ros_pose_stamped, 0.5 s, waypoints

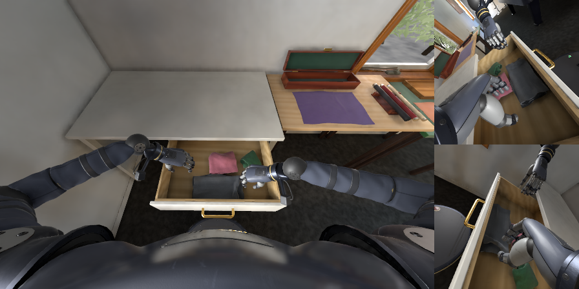R 315 -144 809, -4 1 -100, 27 96 0, 25, tips 15 25 125, 21 65 126, 4 66 126, -13 65 122, -28 67 109. L 378 159 834, 1 -1 -100, -5 100 -1, 60, tips 15 -9 125, 21 -84 125, 4 -84 125, -13 -85 122, -28 -87 109. Base. Head 0 57. Camera 120 0 1437, 54 0 -84, 0 -100 0
right_pose: {position: {x: 0.3149, y: -0.1443, z: 0.8094}, orientation: {x: -0.134, y: -0.991, z: -0.003, w: 0.022}}
right_gripper: {position: 0.0254}
right_thumb: {thumb_x: 0.0151, thumb_y: 0.0253, thumb_z: 0.1246}
right_index: {index_x: 0.0212, index_y: 0.0654, index_z: 0.1258}
right_middle: {middle_x: 0.0043, middle_y: 0.0661, middle_z: 0.1256}
right_ring: {ring_x: -0.0126, ring_y: 0.0655, ring_z: 0.1222}
right_little: {little_x: -0.0276, little_y: 0.0669, little_z: 0.1092}
left_pose: {position: {x: 0.3780, y: 0.1590, z: 0.8342}, orientation: {x: -0.026, y: 1.000, z: -0.006, w: 0.003}}
left_gripper: {position: 0.0601}
left_thumb: {thumb_x: 0.0150, thumb_y: -0.0093, thumb_z: 0.1246}
left_index: {index_x: 0.0211, index_y: -0.0842, index_z: 0.1255}
left_middle: {middle_x: 0.0038, middle_y: -0.0844, middle_z: 0.1253}
left_ring: {ring_x: -0.0128, ring_y: -0.0847, ring_z: 0.1217}
left_little: {little_x: -0.0276, little_y: -0.0865, little_z: 0.1087}
base: {forward: 0.0000, left: 0.0000, turn_left: 0.000}
head: {pan: -0.001, tilt: 0.994}

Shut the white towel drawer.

right_pose: {position: {x: 0.2323, y: -0.1683, z: 0.8158}, orientation: {x: -0.317, y: -0.943, z: -0.051, w: 0.087}}
right_gripper: {position: 0.0070}
right_thumb: {thumb_x: 0.0157, thumb_y: 0.0378, thumb_z: 0.1226}
right_index: {index_x: 0.0212, index_y: 0.0560, index_z: 0.1243}
right_middle: {middle_x: 0.0044, middle_y: 0.0582, middle_z: 0.1242}
right_ring: {ring_x: -0.0125, ring_y: 0.0608, ring_z: 0.1220}
right_little: {little_x: -0.0276, little_y: 0.0621, little_z: 0.1092}
left_pose: {position: {x: 0.4340, y: 0.2393, z: 0.8929}, orientation: {x: -0.110, y: 0.994, z: -0.027, w: 0.004}}
left_thumb: {thumb_x: 0.0151, thumb_y: -0.0090, thumb_z: 0.1247}
left_index: {index_x: 0.0211, index_y: -0.0847, index_z: 0.1257}
left_middle: {middle_x: 0.0039, middle_y: -0.0846, middle_z: 0.1253}
left_ring: {ring_x: -0.0128, ring_y: -0.0848, ring_z: 0.1217}
left_little: {little_x: -0.0275, little_y: -0.0866, little_z: 0.1087}
